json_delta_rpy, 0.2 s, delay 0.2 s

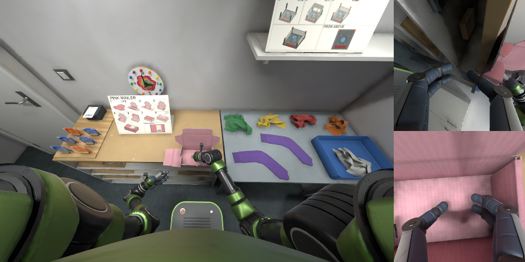R 458 -24 823, 39 -7 -92, -1 -100 7, 43, tips 0 -30 146, 12 30 147, -12 30 147. L 345 217 763, 54 -71 -44, 35 -28 89, 26, tips 0 23 145, 12 -21 147, -12 -21 146. Base. Camera 98 1 1687, 55 1 -83, 1 -100 0

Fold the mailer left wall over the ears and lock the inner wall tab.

{"right": {"grip": 0.38, "thumb": {"thumb_x": 0.0, "thumb_y": -0.9, "thumb_z": -0.3}}, "left": {"position": {"x": 11.9, "y": -1.2, "z": 25.7}, "rotation": {"roll": 0.6, "pitch": 0.0, "yaw": -2.1}}}
